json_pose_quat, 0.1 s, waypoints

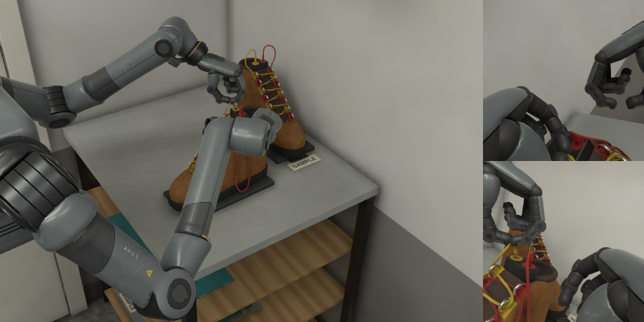R 637 -71 207, 20 49 -85, 89 28 37, 4, tips 17 32 107, 25 61 109, 6 44 75, -13 40 67. L 654 38 245, 7 -25 -97, -75 63 -22, 0, tips 16 -38 108, 24 -50 109, 6 -44 69, -13 -41 62. Base. Camera -100 -944 951, 51 64 -58, 78 -62 0
{"right": {"position": [0.637, -0.071, 0.207], "rotation": [0.056, -0.536, -0.799, -0.267], "gripper": 0.004, "thumb": [0.017, 0.032, 0.107], "index": [0.025, 0.061, 0.109], "middle": [0.006, 0.044, 0.075], "ring": [-0.013, 0.040, 0.067]}, "left": {"position": [0.654, 0.038, 0.245], "rotation": [0.019, 0.412, -0.902, 0.129], "gripper": 0.000, "thumb": [0.016, -0.038, 0.108], "index": [0.024, -0.050, 0.109], "middle": [0.006, -0.044, 0.069], "ring": [-0.013, -0.041, 0.062]}, "base": [0.000, 0.000, 0.000]}

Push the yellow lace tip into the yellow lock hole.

{"right": {"position": [0.638, -0.072, 0.208], "rotation": [0.057, -0.535, -0.800, -0.266], "thumb": [0.017, 0.031, 0.108], "index": [0.025, 0.060, 0.109], "middle": [0.006, 0.044, 0.074]}, "left": {"position": [0.654, 0.038, 0.244], "rotation": [0.019, 0.408, -0.904, 0.129], "thumb": [0.018, -0.043, 0.105], "index": [0.024, -0.044, 0.106], "middle": [0.006, -0.043, 0.069], "ring": [-0.013, -0.041, 0.063]}}
